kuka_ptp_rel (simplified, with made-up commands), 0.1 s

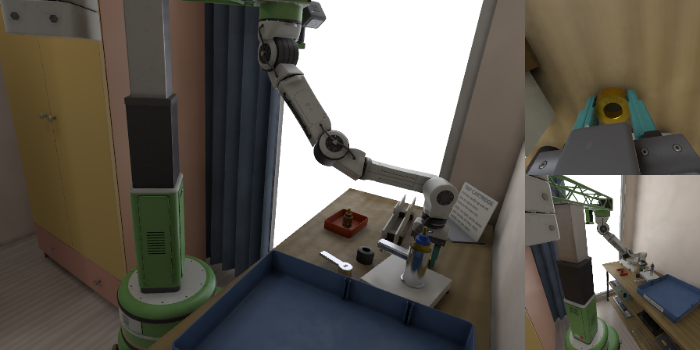R joints 60 40 -60 56 35 -81 -60, 772 -365 18, 0 0 -100, 72 -69 0, 44. Torso joints 598. Base. Camera 129 -1162 582, 14 93 -34, 99 -13 5

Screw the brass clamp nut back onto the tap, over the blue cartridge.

PTP_REL {A1 2.73, A2 -0.97, A3 -0.60, A4 5.32, A5 -1.82, A6 -2.36, A7 -2.29}
GRIP(35.1)
